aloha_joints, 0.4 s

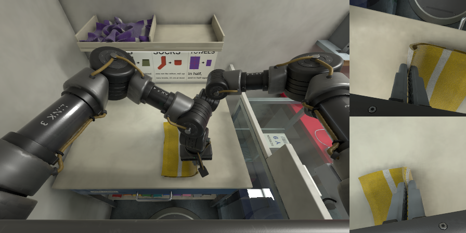R joints 87 18 -111 93 -54 -19 -15, 582 -91 241, 31 16 -94, -2 -98 -18, 4. L joints 89 -12 -112 103 -61 -9 22, 354 -90 241, 0 -15 -99, 2 99 -15, 4. Torso joints 803. Base. Head 0 52. Camera 126 0 831, 62 0 -78, 0 -100 0
[1.557, -0.209, -1.958, 1.802, -1.059, -0.157, 0.385, 0.04, 1.521, 0.307, -1.934, 1.629, -0.945, -0.334, -0.254, 0.04, 0.803, 0.000, 0.000, 0.000, -0.001, 0.900]

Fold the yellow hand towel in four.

[1.471, -0.263, -1.993, 1.669, -0.993, -0.197, 0.303, 0.00, 1.476, 0.379, -1.987, 1.620, -0.843, -0.354, -0.351, 0.00, 0.803, 0.000, 0.000, 0.000, 0.000, 0.899]
